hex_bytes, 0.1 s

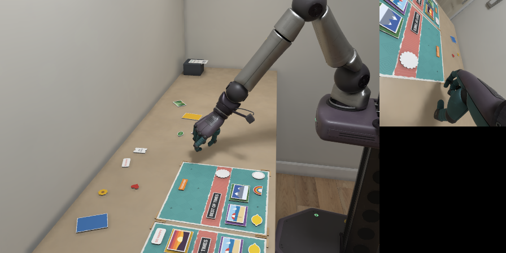R 41 617 1059, -21 95 22, -73 0 -68, 20, tips 17 22 106, 17 72 108, 6 44 74, -10 40 66, -22 39 59. Base. Camera 1439, -1 45 90, 100 2 0

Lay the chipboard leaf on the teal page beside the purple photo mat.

6E17EF86286186497CC88800800800800800800800800800800800800800800800800800800
